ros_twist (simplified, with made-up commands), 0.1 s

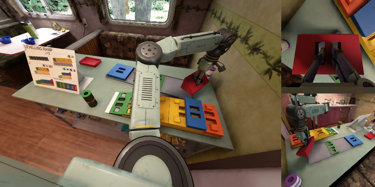R 763 -229 134, 0 0 -100, -76 65 0, 17. Base. Head 14 50. Camera 231 18 543, 62 15 -77, 24 -97 0

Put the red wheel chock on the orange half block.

twist: {linear: {x: -0.058, y: -0.033, z: 0.057}, angular: {x: -0.01, y: 0.00, z: -0.72}}
gripper: {position: 0.000}
cmd_vel: {linear: {x: 0.000, y: 0.000}, angular: {z: 0.00}}
head: {pan: 0.00, tilt: 0.00}
